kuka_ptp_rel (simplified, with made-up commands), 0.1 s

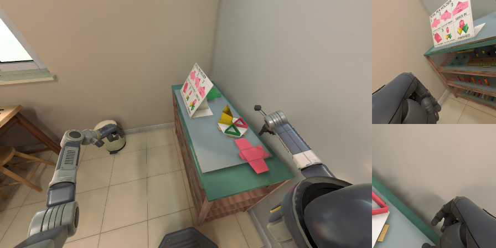R joints 79 59 -75 79 22 -73 76, 493 -582 117, 20 1 -98, 25 -97 4, 22, tips 15 20 124, 15 70 125, 6 43 74, -10 40 66, -21 39 59. L joints 30 48 -28 48 69 -59 -57, 680 240 92, 21 -27 -94, -77 54 -33, 0, tips 21 -44 80, 17 -48 124, 6 -43 75, -10 -40 66, -22 -39 59. Torso joints 589. Base. Camera 114 -20 674, 70 -17 -70, -23 -97 0

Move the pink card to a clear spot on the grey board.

R: PTP_REL {A1 1.49, A2 0.29, A3 -1.48, A4 -0.10, A5 2.09, A6 2.01, A7 -4.12}
R: GRIP(19.1)
L: PTP_REL {A1 -0.04, A2 -0.01, A3 0.02, A4 -0.14, A5 0.05, A6 0.07, A7 -0.14}
